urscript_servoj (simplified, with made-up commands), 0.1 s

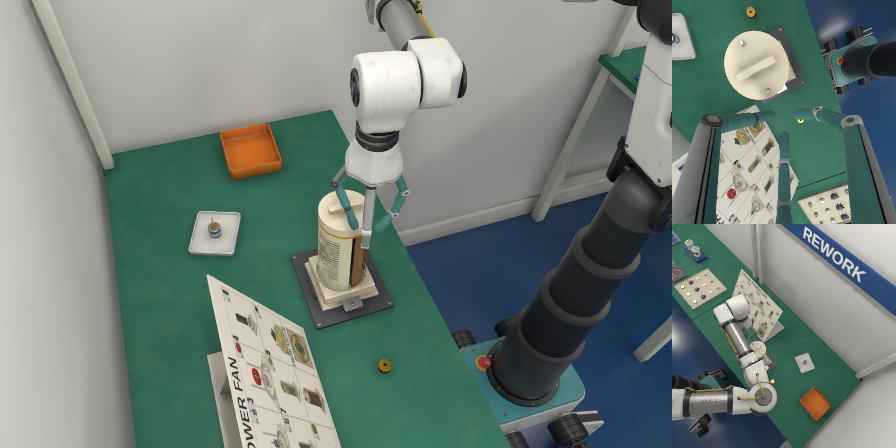R joints 74 40 -82 124 79 -95 -44, 472 -85 276, 0 1 -100, -60 80 1, 32, tips 0 -22 199, 20 11 199, -19 11 200. Torso joints 534. Base. Camera 701 428 979, -20 -60 -78, -96 29 3
servoj([1.2943, 0.6918, -1.4234, 2.1605, 1.3731, -1.6568, -0.7648])
rq_move(209)
set_thumb([0.000, -0.022, 0.199])
set_index([0.020, 0.011, 0.199])
set_middle([-0.019, 0.011, 0.200])
set_torso([0.534])
set_base([0.000, 0.000, 0.0000])

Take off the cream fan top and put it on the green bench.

servoj([1.3027, 0.8163, -1.3883, 2.1833, 1.4080, -1.6652, -0.8137])
rq_move(208)
set_middle([-0.019, 0.011, 0.199])
